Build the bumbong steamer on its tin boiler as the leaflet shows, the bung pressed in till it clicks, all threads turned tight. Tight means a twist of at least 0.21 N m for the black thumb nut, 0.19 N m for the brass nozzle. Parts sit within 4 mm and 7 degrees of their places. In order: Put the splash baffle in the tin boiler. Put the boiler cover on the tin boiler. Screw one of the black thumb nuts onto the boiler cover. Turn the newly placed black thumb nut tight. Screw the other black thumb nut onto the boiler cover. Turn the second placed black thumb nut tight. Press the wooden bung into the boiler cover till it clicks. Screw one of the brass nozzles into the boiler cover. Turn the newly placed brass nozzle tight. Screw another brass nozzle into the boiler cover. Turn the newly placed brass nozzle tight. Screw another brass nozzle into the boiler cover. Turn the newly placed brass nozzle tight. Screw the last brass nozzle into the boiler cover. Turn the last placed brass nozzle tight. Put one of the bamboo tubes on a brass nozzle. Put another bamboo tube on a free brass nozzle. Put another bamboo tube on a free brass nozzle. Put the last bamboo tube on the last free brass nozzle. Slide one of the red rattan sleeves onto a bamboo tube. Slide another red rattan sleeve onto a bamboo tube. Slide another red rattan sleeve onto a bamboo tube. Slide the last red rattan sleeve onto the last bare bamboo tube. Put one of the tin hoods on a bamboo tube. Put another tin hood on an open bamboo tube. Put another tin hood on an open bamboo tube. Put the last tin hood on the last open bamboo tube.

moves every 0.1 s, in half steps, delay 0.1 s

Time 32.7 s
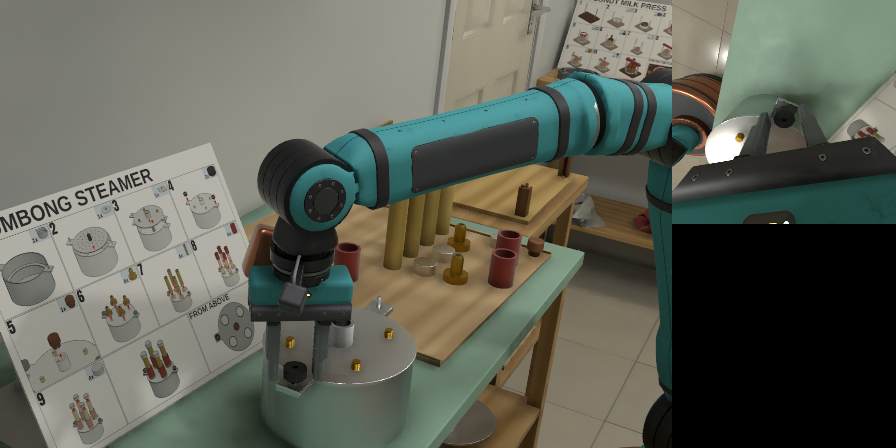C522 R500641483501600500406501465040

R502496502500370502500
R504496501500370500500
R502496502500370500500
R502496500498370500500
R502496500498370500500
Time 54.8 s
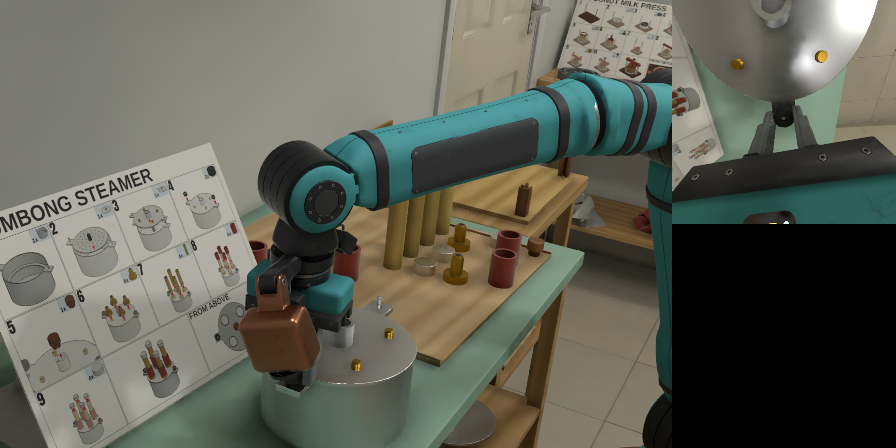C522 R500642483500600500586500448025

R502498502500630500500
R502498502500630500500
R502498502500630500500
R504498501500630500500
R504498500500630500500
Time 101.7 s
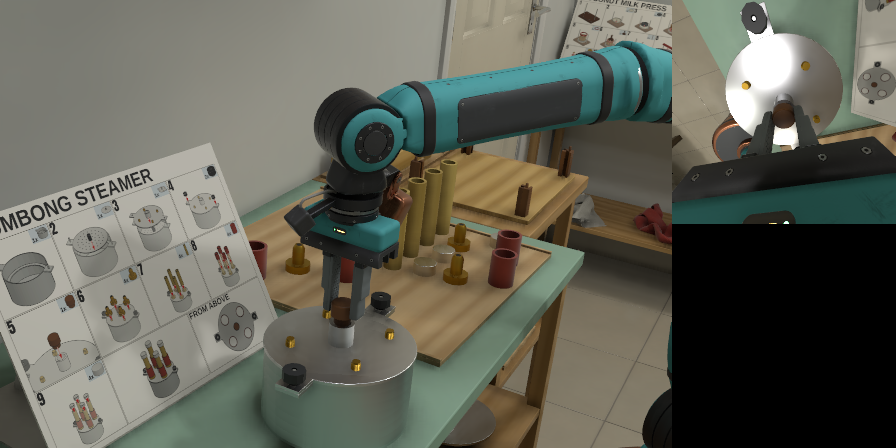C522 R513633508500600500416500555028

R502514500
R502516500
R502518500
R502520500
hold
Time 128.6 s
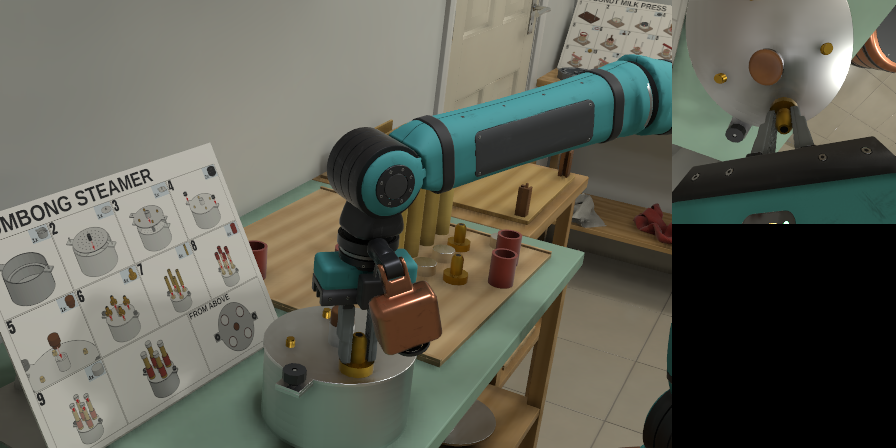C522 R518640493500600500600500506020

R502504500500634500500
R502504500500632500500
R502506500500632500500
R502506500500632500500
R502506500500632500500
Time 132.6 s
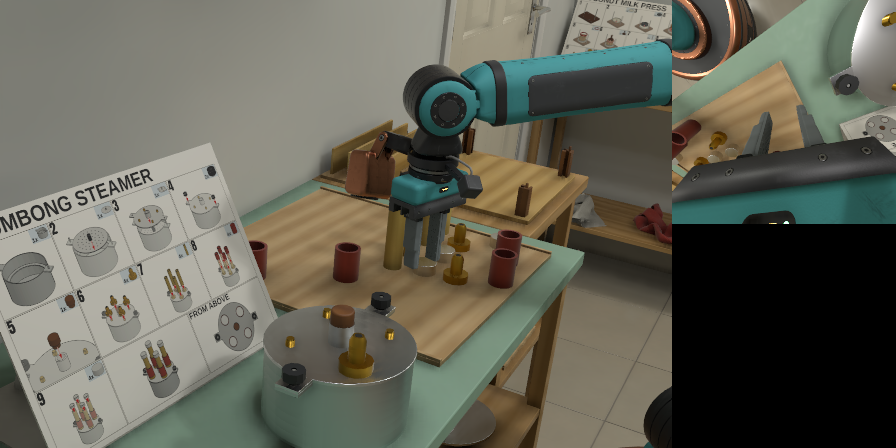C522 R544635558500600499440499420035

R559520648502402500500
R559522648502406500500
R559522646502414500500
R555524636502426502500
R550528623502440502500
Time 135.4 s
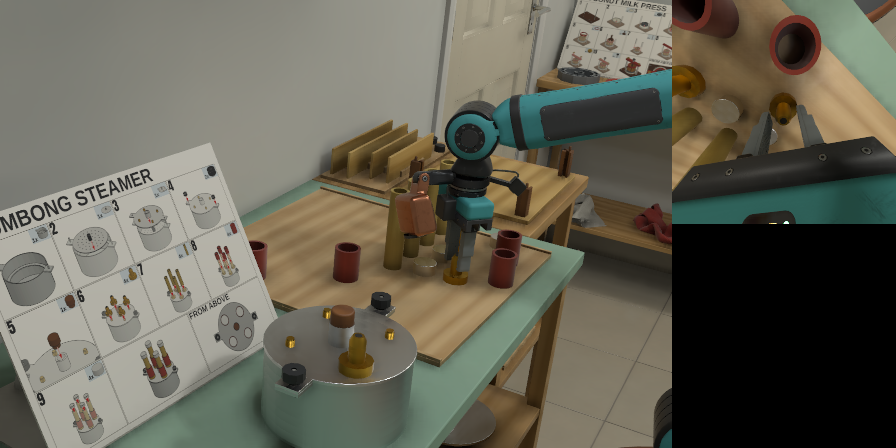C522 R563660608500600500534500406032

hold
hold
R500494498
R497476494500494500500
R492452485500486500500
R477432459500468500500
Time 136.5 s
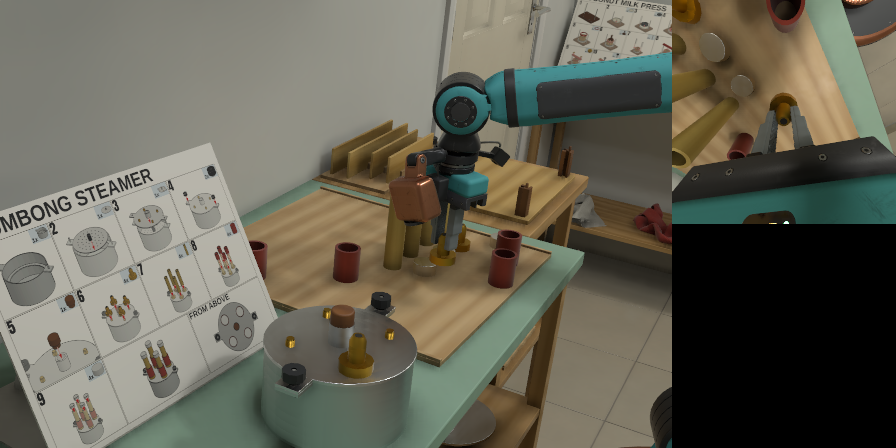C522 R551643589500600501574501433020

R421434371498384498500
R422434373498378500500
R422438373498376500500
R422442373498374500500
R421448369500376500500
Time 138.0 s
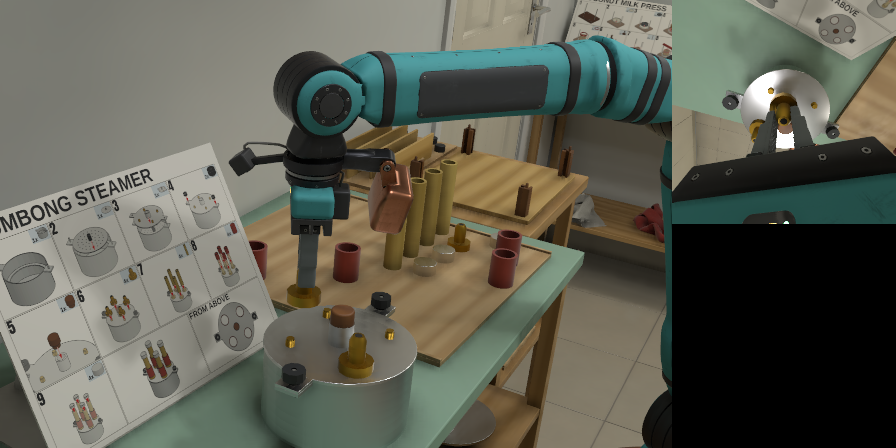C522 R499626506501600500487500599020

R494540487
R500522498
hold
hold
hold
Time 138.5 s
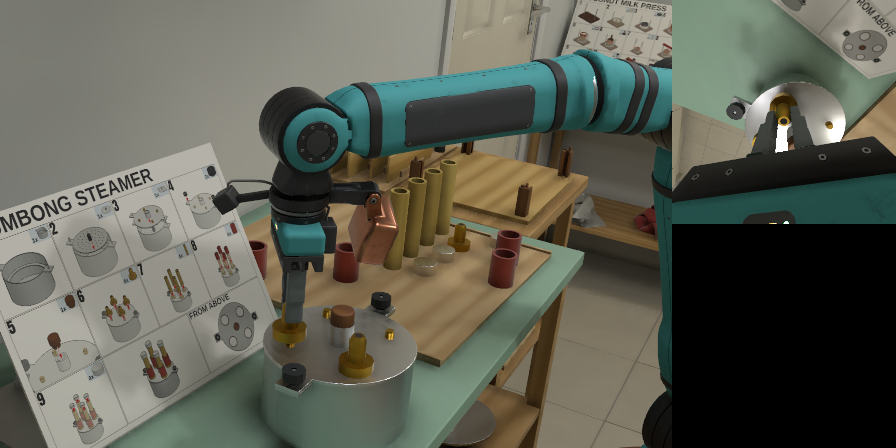C522 R497633504500600500481500598020

hold
hold
R504496501
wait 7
R504498501
R504500501
R504506501
R504508501
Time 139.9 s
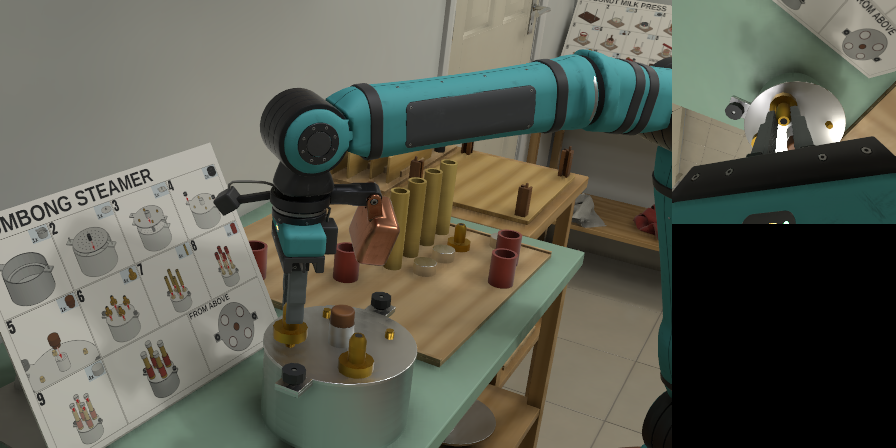C522 R498633504500600500481500598020

R502508502
R502506502502508500500
R502502500502546500500
R502500500500588500500
R502498500500620500500
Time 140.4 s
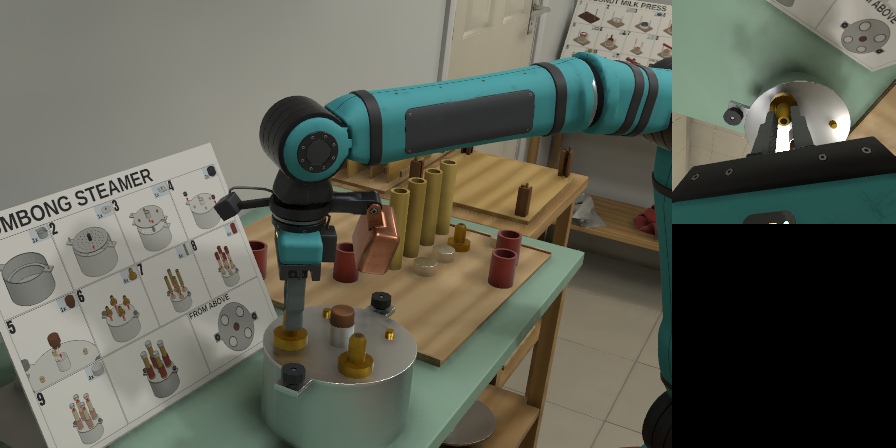C522 R498635504500600500504500600020

R502498500500628500500
R502498500500630500500
R502498500500630500500
R502498500500630500500
R502498500500630500500
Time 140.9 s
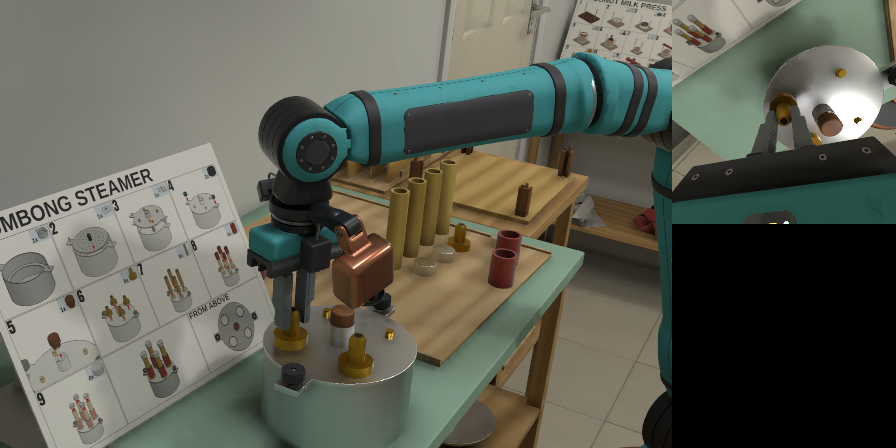C522 R498635503500600500586500551020

R502498500500630500500
R502498502500632500500
R502498502500632500500
R502498502500630500500
R502498502500630500500
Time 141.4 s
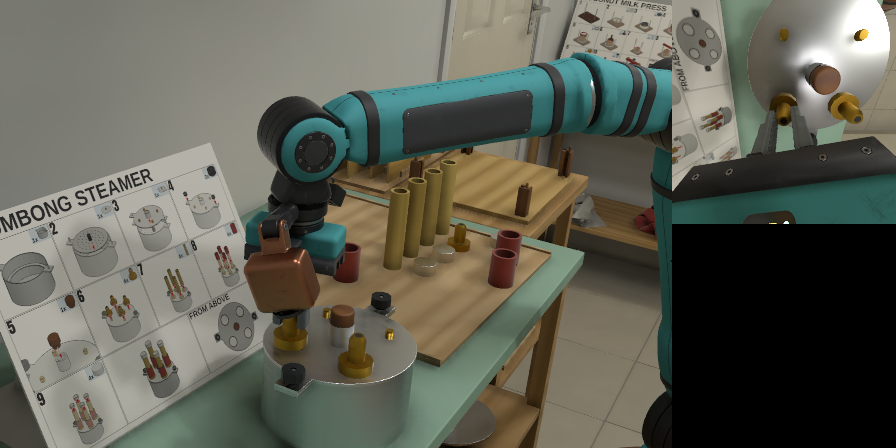C522 R497635503500600500589500454020

R502498502500630500500
R502498502500630500500
R502498502500630500500
R504498501500630500500
R504498501500632500500
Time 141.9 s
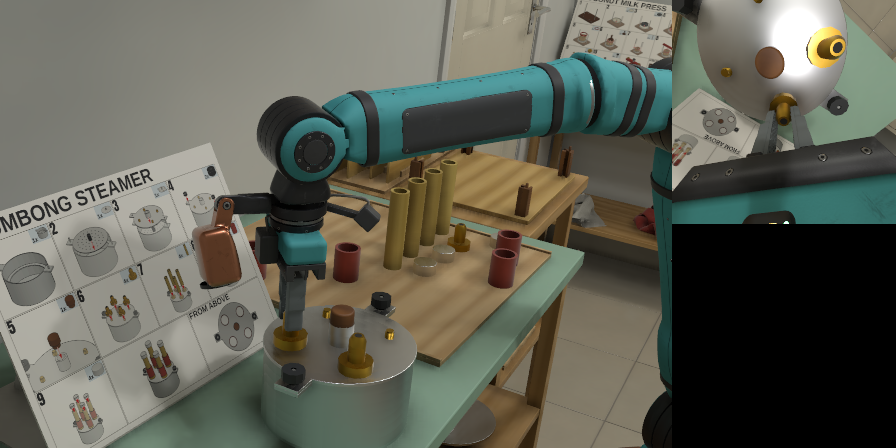C522 R497635504500600500509500400020

R504498501500632500500
R504498501500630500500
R504498501500630500500
R504498501500630500500
R504498501500630500500
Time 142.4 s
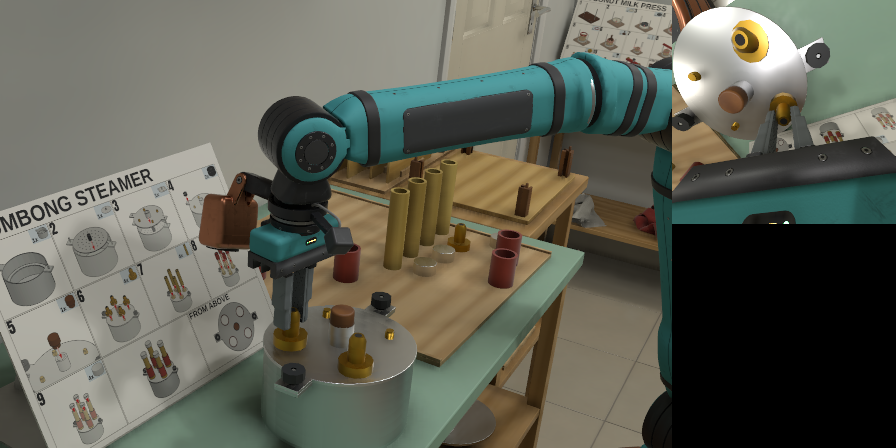C522 R497635504500600500420500439020

R504498501500630500500
R504498500500630500500
R504498500500630500500
R504498500500630500500
R504498500500632500500
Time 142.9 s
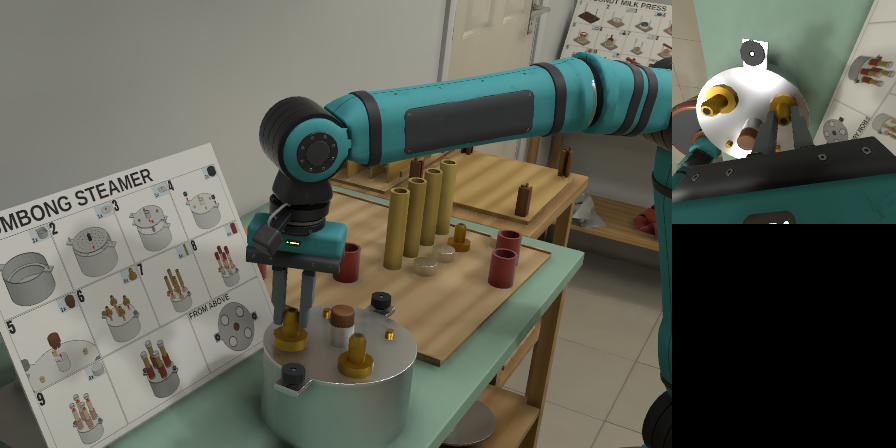C522 R498636504500600500406500535020

R504498500500616500500
R504498500500584500500
R502498500500548500500
R502498500500522500500
hold
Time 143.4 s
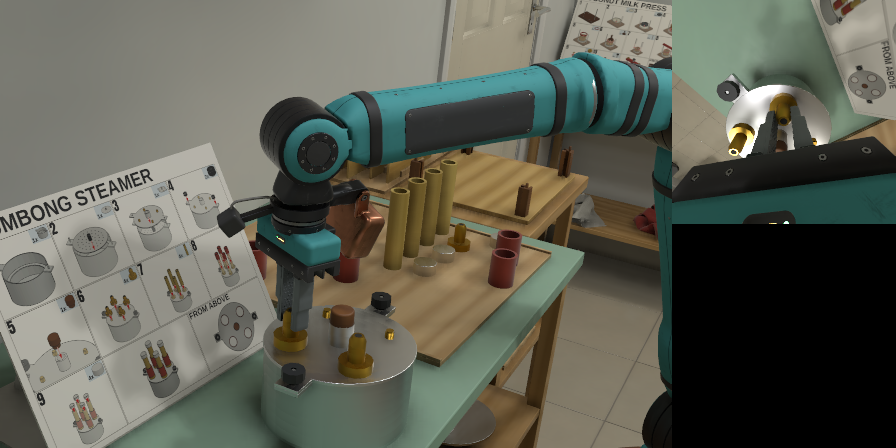C522 R498636504500600500442500582020

hold
hold
R502498500500454500515
R502498500500410500500
R502498500500374500500
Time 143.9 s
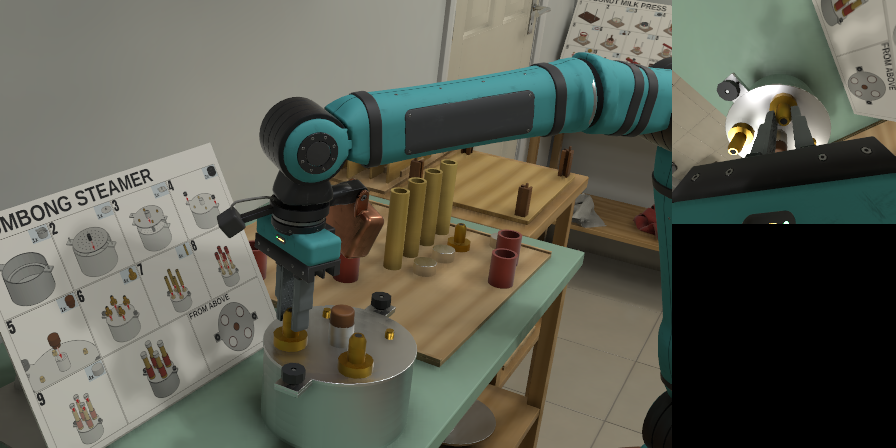C522 R498636504500600500426500567035

R502496502500368500500
R502496502500366500500
R502496502500368500500
R504498500500368500500
R504496500500368500500
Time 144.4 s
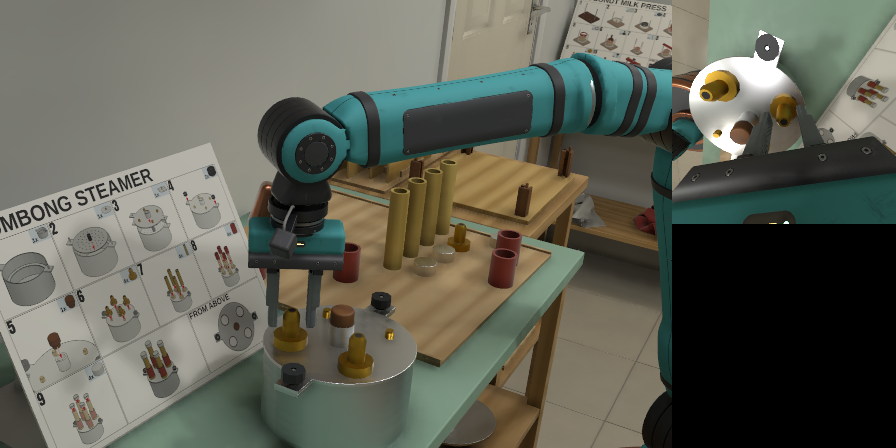C522 R497636504500600500404500472035

R504496500498368500500
R502496500498368500500
R502496502498368502500
R502496502500368502500
R502496502500368502500
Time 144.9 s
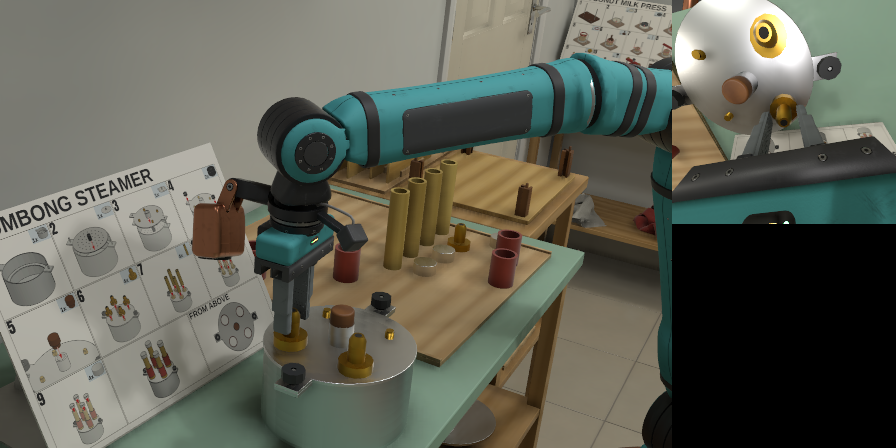C522 R498636504500600500474500404035

R502498500500368500500
R502498500500368500500
R502498500500368500500
R502496502498368500500
R502496502498368500500
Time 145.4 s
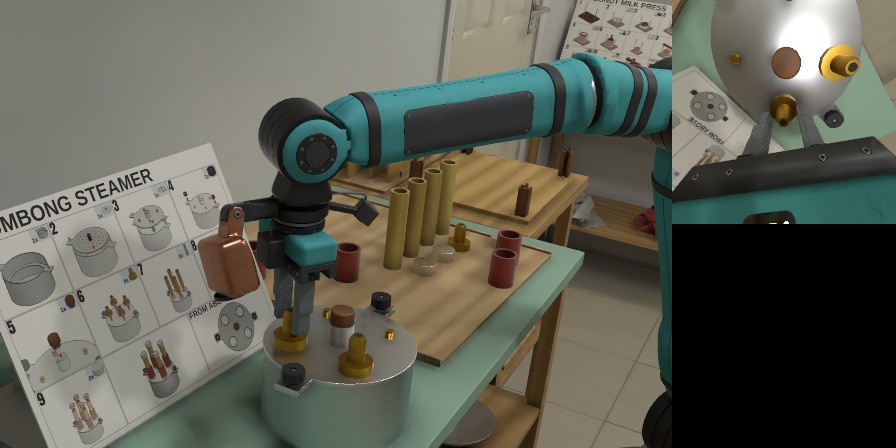C522 R497636504500600500568500427035

R502496502500368500500
R502498500500368500500
R502498500500368500500
R502498502500374498500
R504496501500396500500
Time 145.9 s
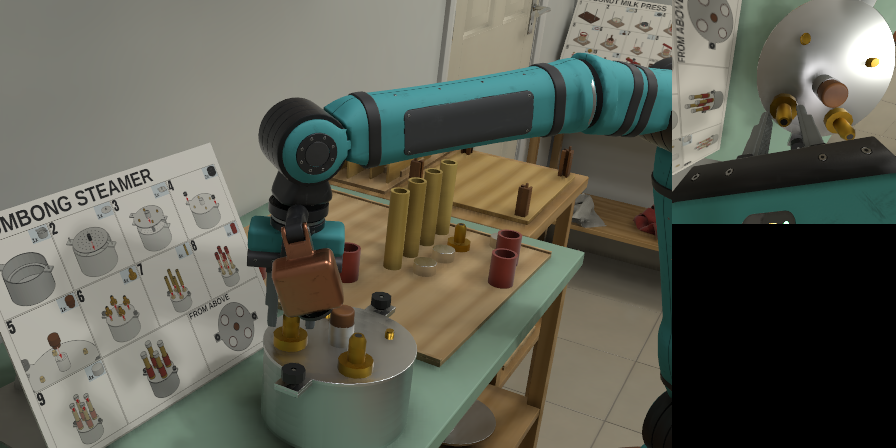C522 R497636504500600500598500520035

R504496501500430500465
R502496500500502500500
R502496500500570500500
R502498500500618500500
R502498500500632500500
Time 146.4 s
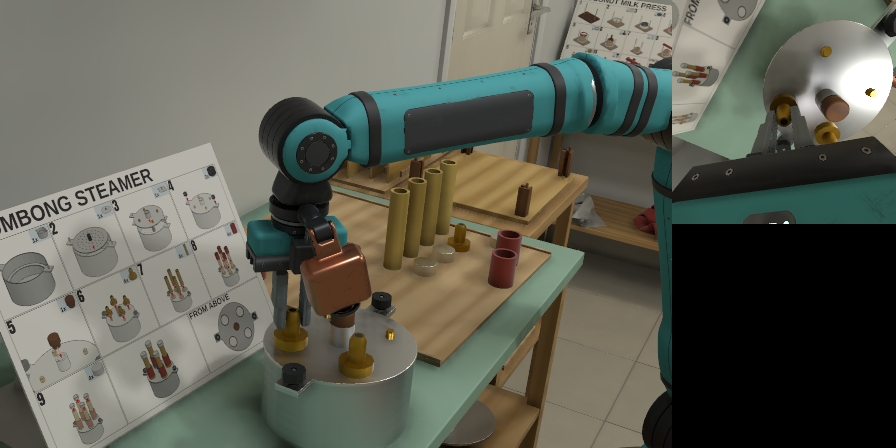C522 R498636504500600500599500513020

R502498500500634500500
R502498500500632500500
R502498500500632500500
R502498500500632500500
R502498500500632500500
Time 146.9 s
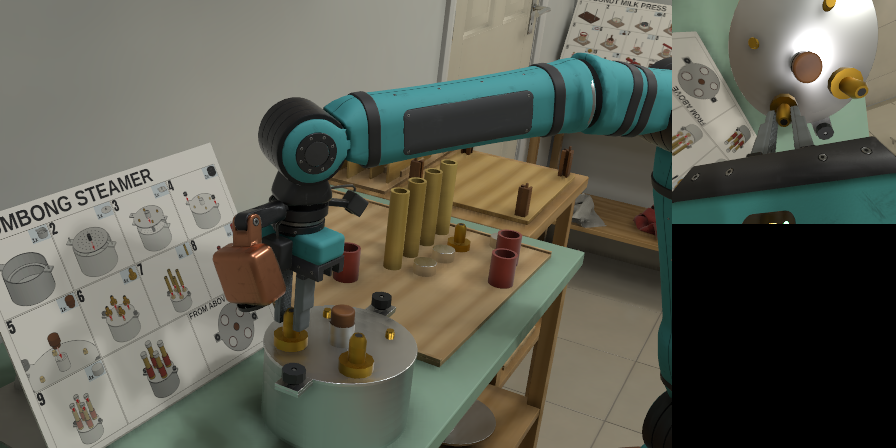C522 R497636504500600500563500422020

R502498500500632500500
R502498500500632500500
R502498500500632500500
R502498500500632500500
R502498500500632500500
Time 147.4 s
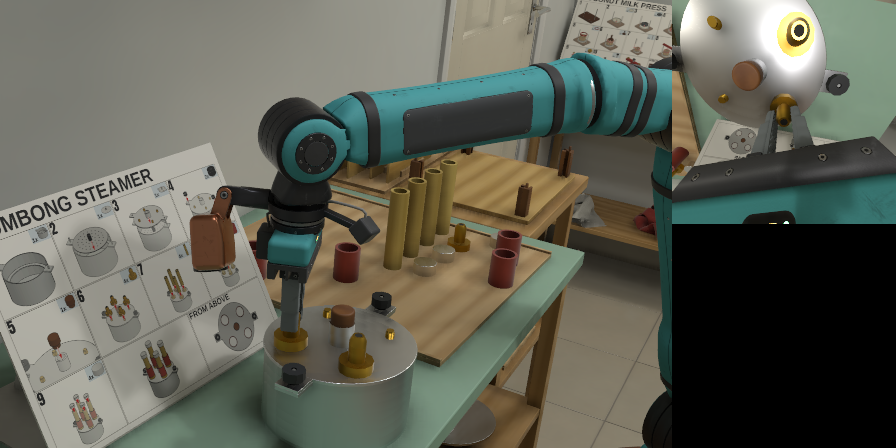C522 R497636504500600500467500406020

R502498500500632500500
R502498500500632500500
R502498500500632500500
R502498500500632500500
R502498500500632500500
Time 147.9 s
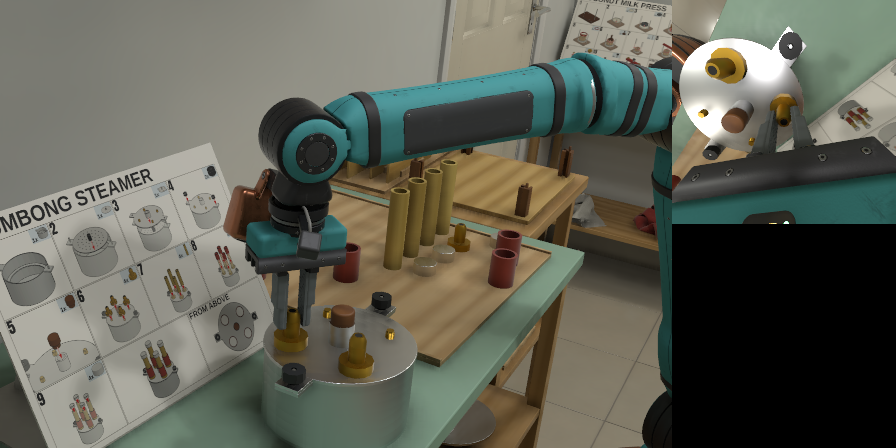C522 R497636504500600500402500479020

R502498500500632500500
R502498500500632500500
R502498500500628500500
R502498500500606500500
R502498500500578500500
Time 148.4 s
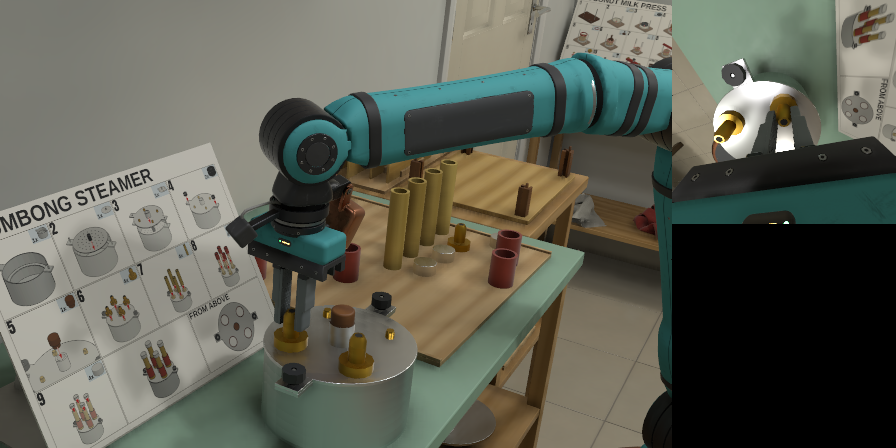C522 R498636504500600500428500570020

R502498500500544500500
hold
hold
hold
R502498500500454500515
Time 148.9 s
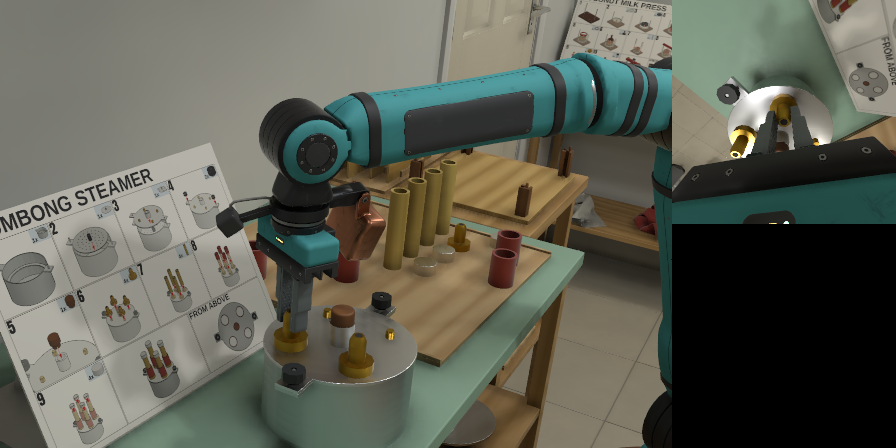C522 R498636504500600500443500582020

R502498500500408500500
R502498500500374500500
R502496502500368500500
R502496502500368500500
R502496502500368500500
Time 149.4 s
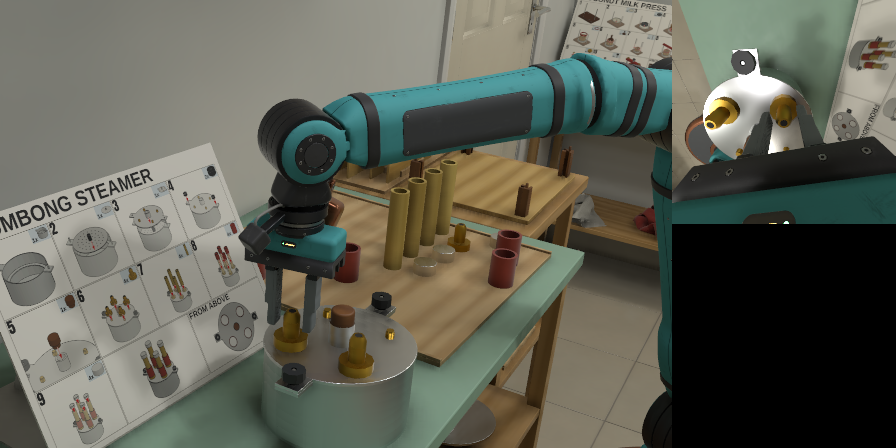C522 R497636504500600500401500513035

R504496500500368502500
R504496500500368502500
R504496500500368502500
R502498502500368500500
R502498502500368500500
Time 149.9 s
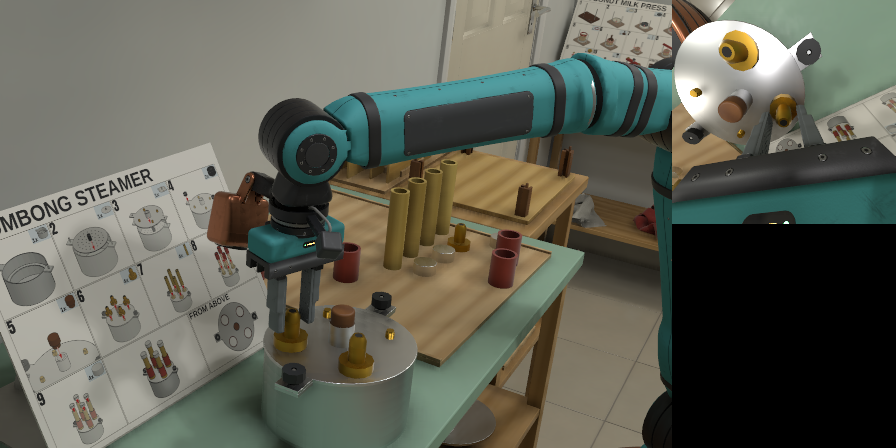C522 R497636504500600500437500422035

R502496502498368500500
R504496501498368500500
R502496502498368500500
R502498500500368500500
R502498500500368500500
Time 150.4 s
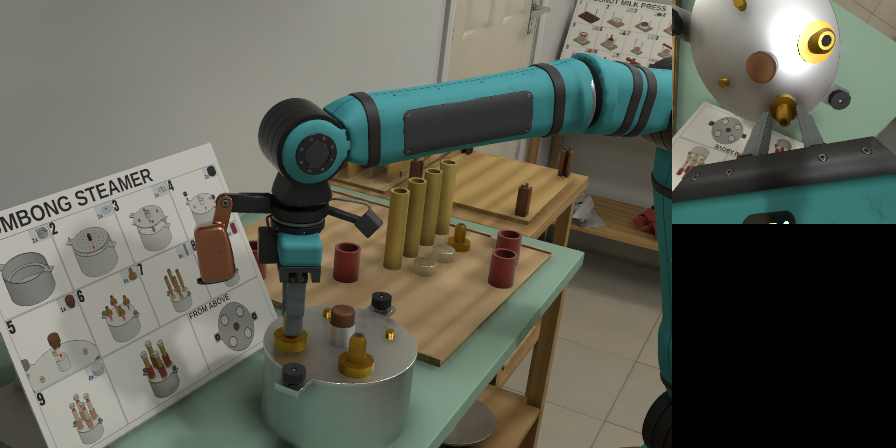C522 R497636504500600500534500406035

R502498500500368500500
R504496501500368500500
R502496502500368500500
R502496502500368500500
R502496502500368500500
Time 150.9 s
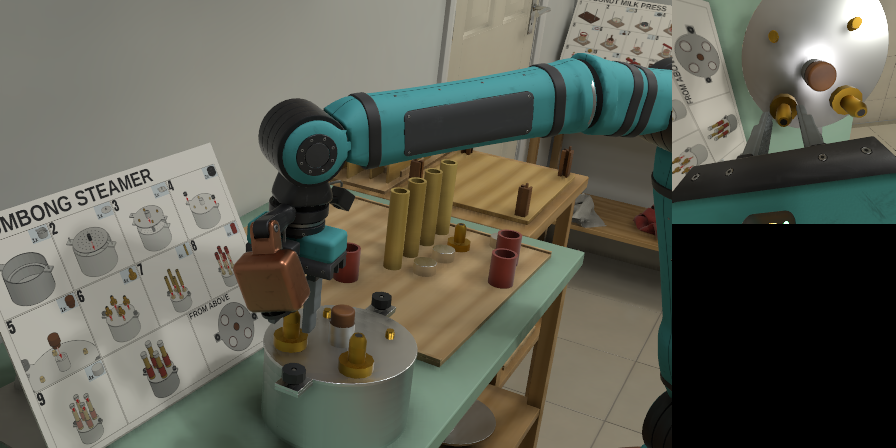C522 R497636504500600500598500479035

R502498500500372500500
R504496500500396498500
R502498500500434498465
R502496502500506500500
R502498502500572500500
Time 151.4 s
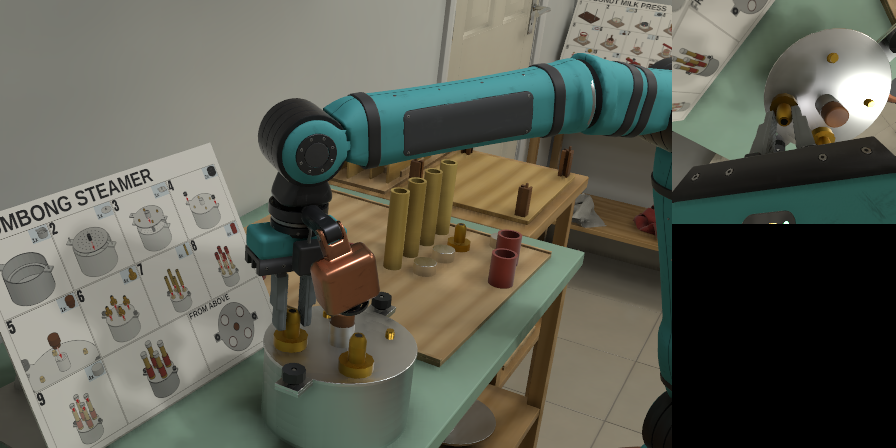C522 R498636504500600500590500544020

R502498502500616500500
R502498502500630500500
R502498502500634500500
R502498502500634500500
R502498502500632500500
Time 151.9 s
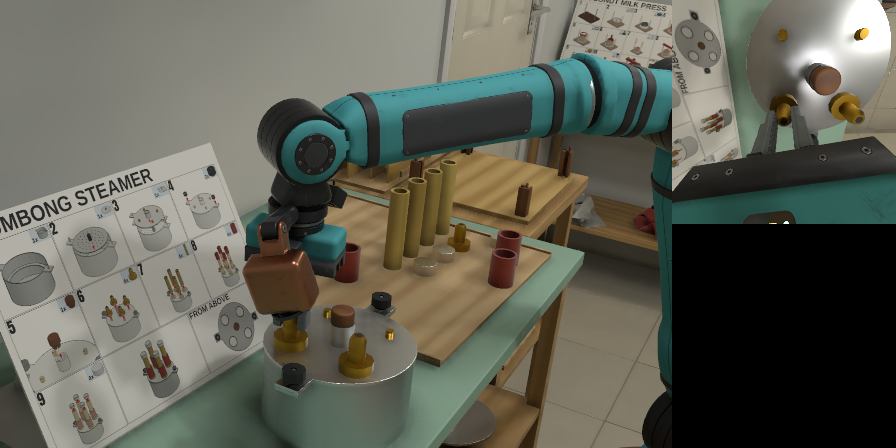C522 R497636504501600500588500452020

R502498502500632500500
R504498501500632500500
R504498500500632500500
R504498500500632500500
R504498500500632500500
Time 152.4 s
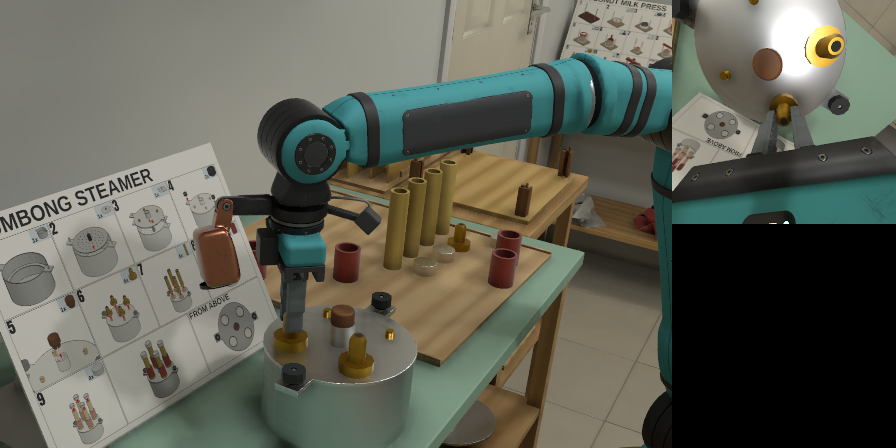C522 R497636504500600500505500400020

R504498500500632500500
R504498500500632500500
R504498500500632500500
R502498500500632500500
R502498500500632500500
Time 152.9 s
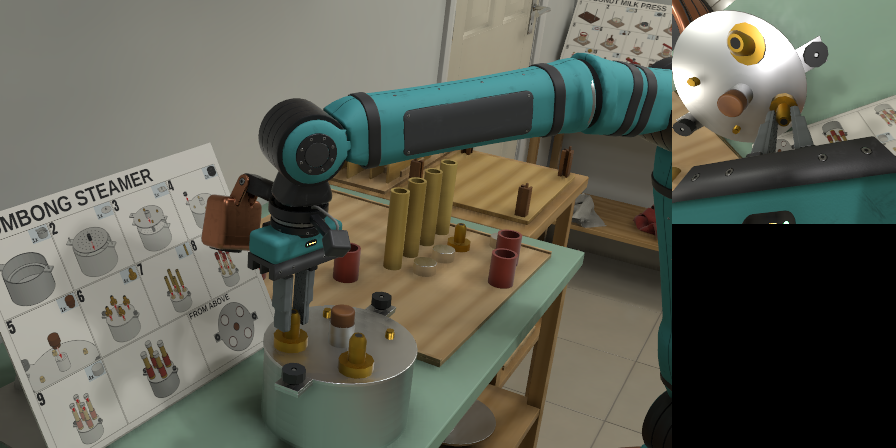C522 R497636504500600500418500443020

R502498500500632500500
R502498500500632500500
R502498500500632500500
R502498500500632500500
R502498500500628500500
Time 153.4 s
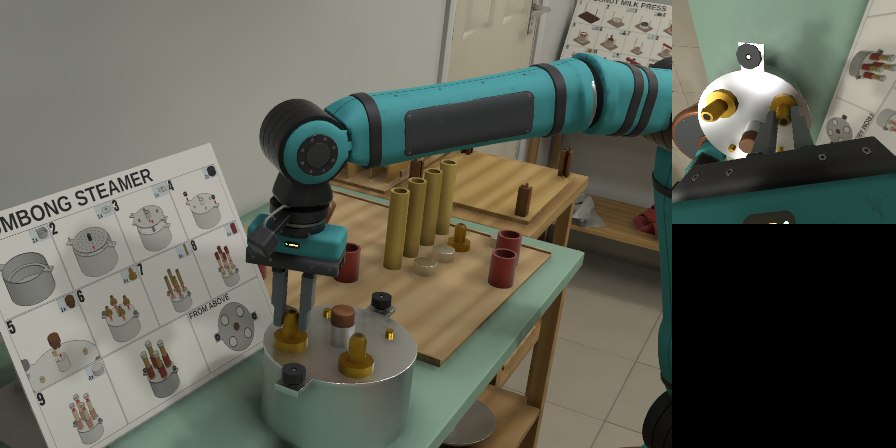C522 R498636504500600500409500540020

R502498500500604500500
R502498500500576500500
R502498500500540500500
R502498500500518500500
hold
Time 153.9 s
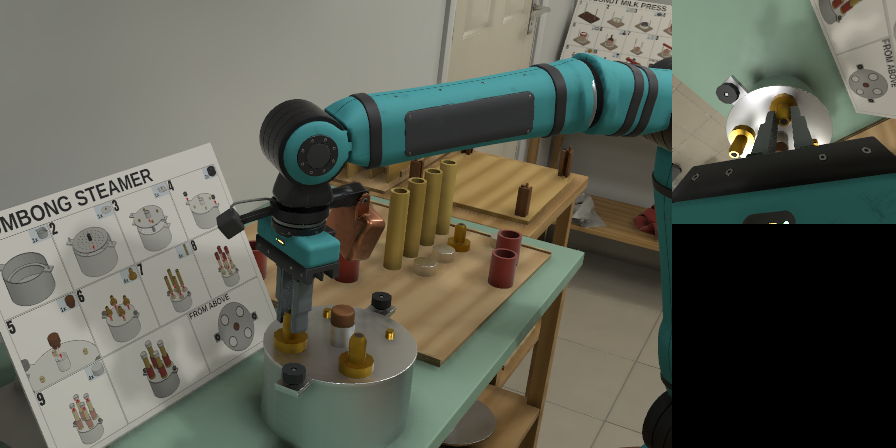C522 R498636504500600500443500582020

hold
hold
R502504500500454500515
R502510500500408500500
R502512500500374500500
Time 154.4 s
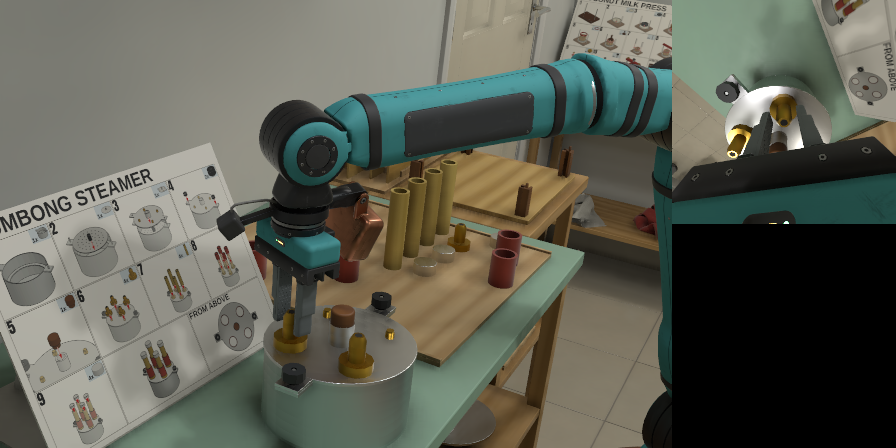C522 R497637504500600500426500567035

R502510500500368500500
R502506500500368500500
R502502500500368500500
R504498501500368500500
R504496501500368500500
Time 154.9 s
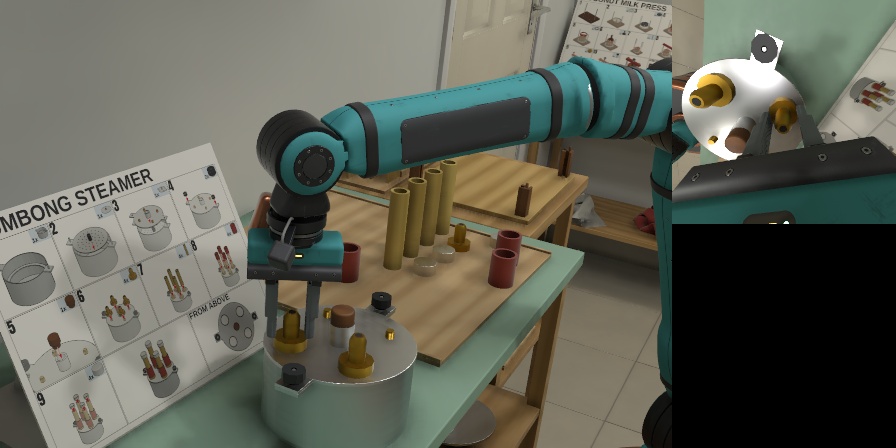C522 R497639504500600500404500472035

R504498501500368502500
R502498500498368502500
R502498500498368500500
R502496502500370500500
R502496502500370500500
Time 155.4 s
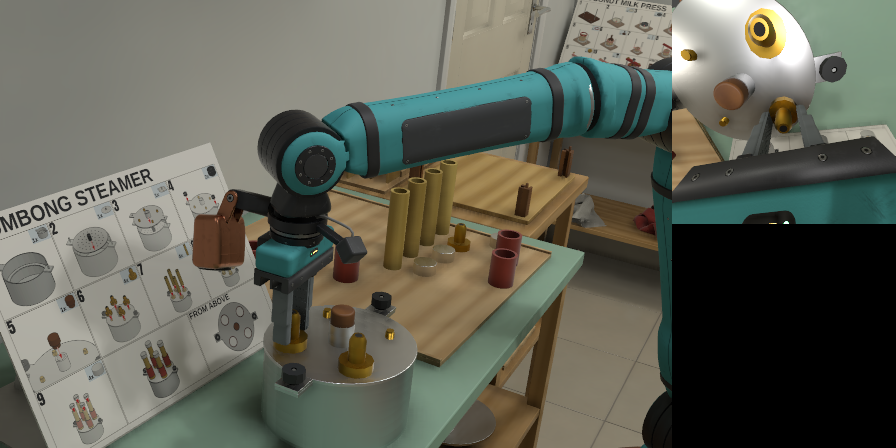C522 R497639504500600500473500404035

R504496501500368500500
R504496501498368500500
R502498500498368500500
R502496500498368500500
R502498500500368500500
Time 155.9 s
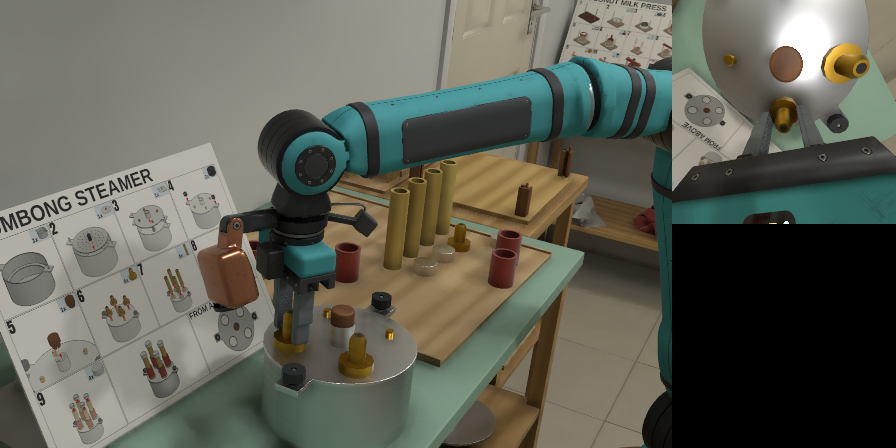C522 R497639504500600500568500426035

R502496502500368500500
R502498502500370500500
R502496502500370500500
R502498500500368500500
R502496500500368500500
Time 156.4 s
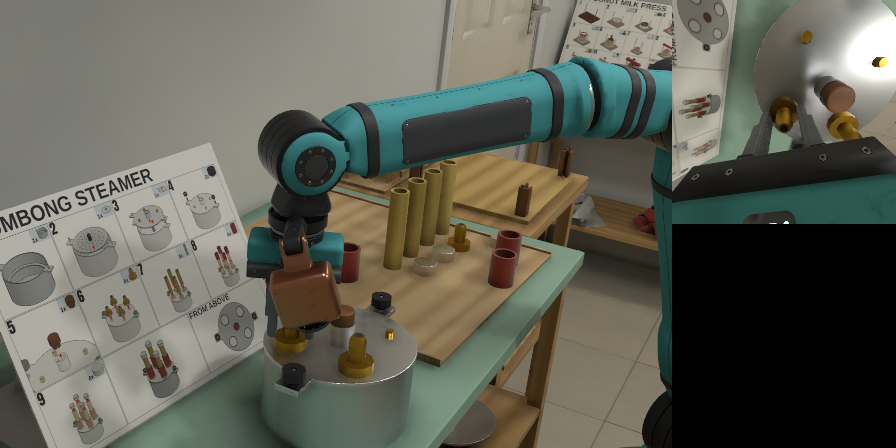C522 R497639504500600500598500519035

R502498500500370500500
R502498502500396500500
R502500502500432500465
R502500502500502500500
R504500500500566500500
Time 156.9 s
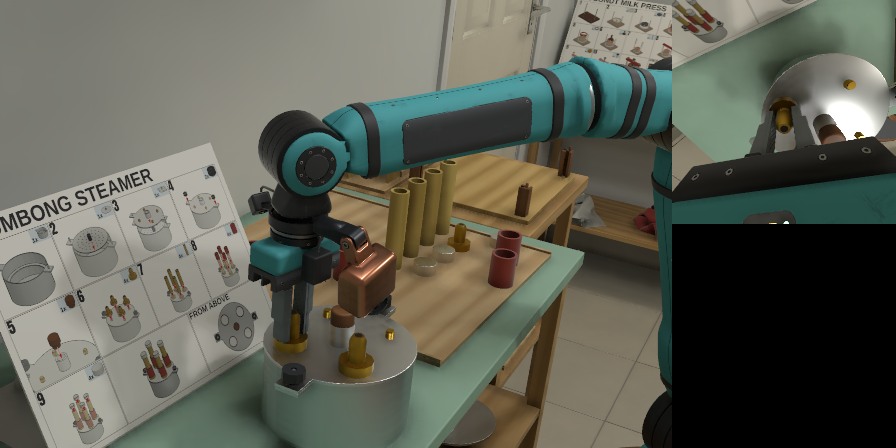C522 R497639504500600500565500576020

R502500500500614500500
R502500500500630500500
R502502500500634500500
R502502500500634500500
R502502500500634500500
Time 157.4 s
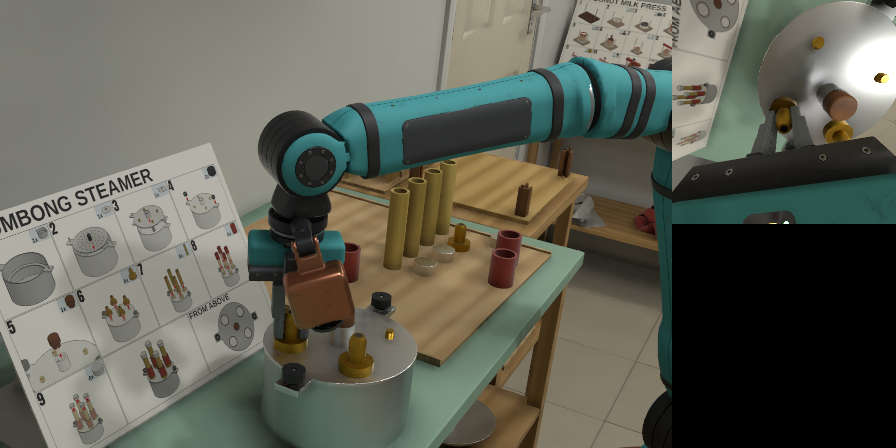C522 R497640504500600500600500493020

R502504500500634500500
R502504500500634500500
R502506500500634500500
R502506500500634500500
R502506500500634500500
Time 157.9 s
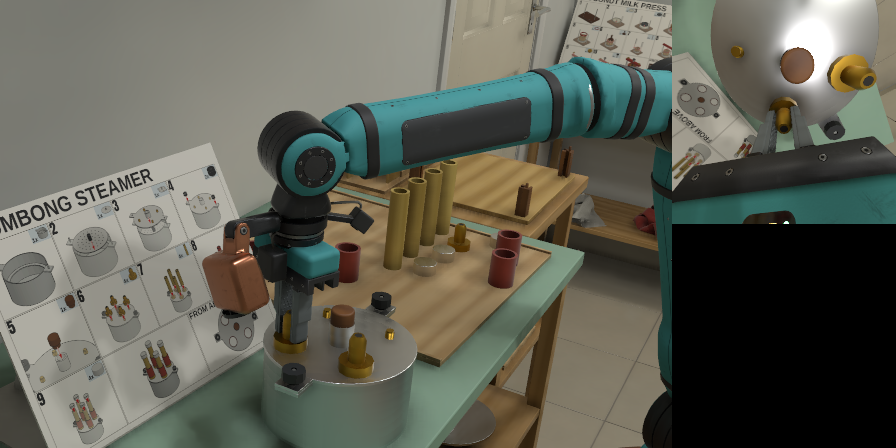C522 R498640504500600500546500411020

R502508500500634500500
R502508500500634500500
R502508500500634500500
R502510500500634500500
R502510500500634500500
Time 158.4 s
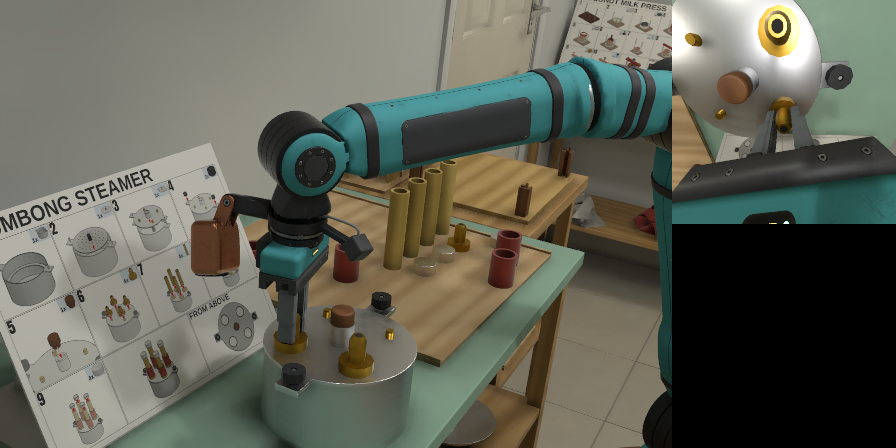C522 R497640504500600500449500414020

R502510500500634500500
R502510500500634500500
R502510500500634500500
R502510500500634500500
R502508502500634500500
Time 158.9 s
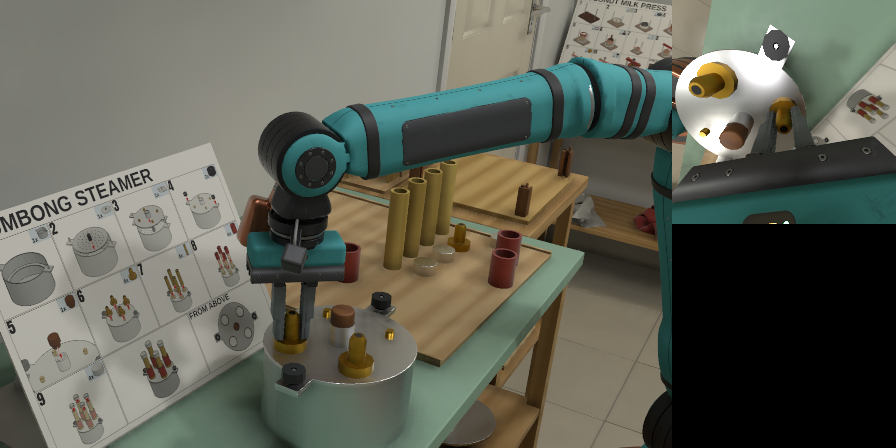C522 R497640504500600500400500498020

R502508500500616500500
R502508500500592500500
R502508500500558500500
hold
R502508500
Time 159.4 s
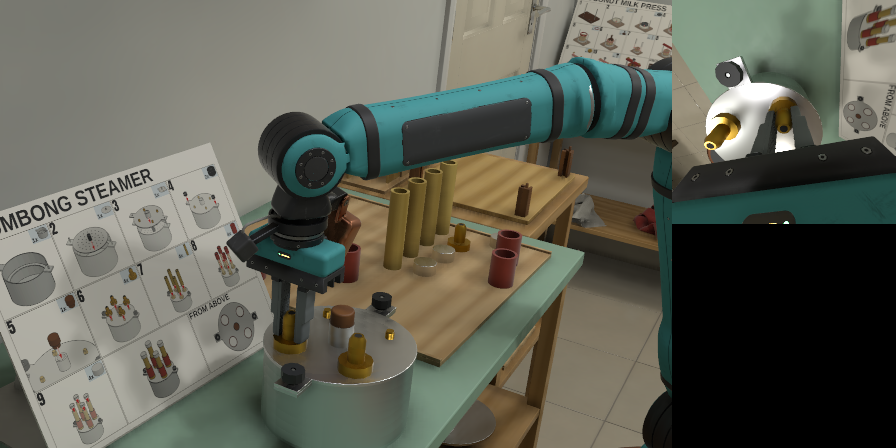C522 R497640504500600500417500556020

hold
hold
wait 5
R502502500500502500515
R502492500
R502470500
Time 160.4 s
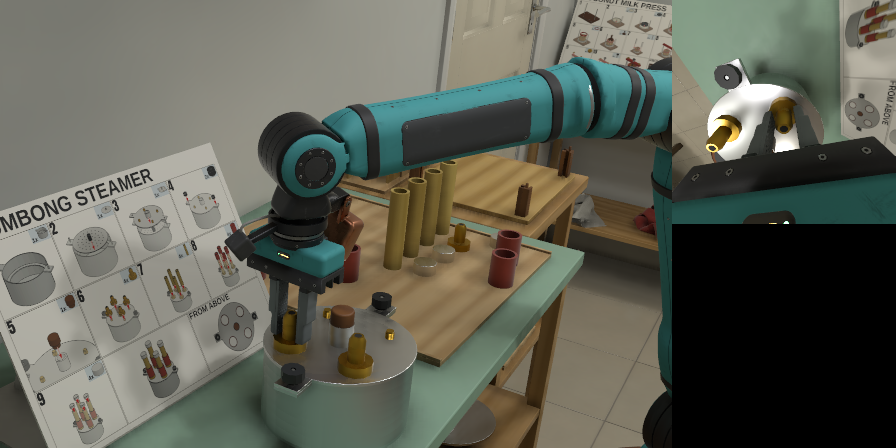C522 R497640504500600500418500557035

R502444502
R501408508500488502500
R499386520500472500500
R490380550500450500500
R480390581500434500500
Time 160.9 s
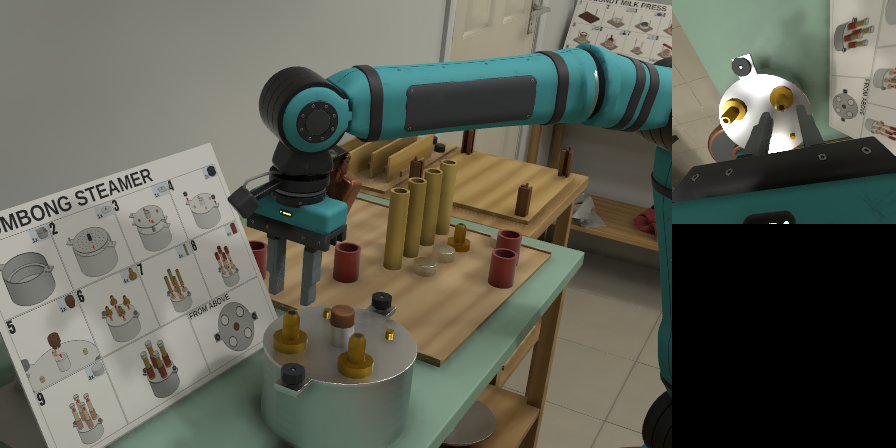C522 R497622507500600500411500545035

R470412613500420500500
R464432631500410500500
R461452642500400500500
R462466644500394500500
R463476642500392502500
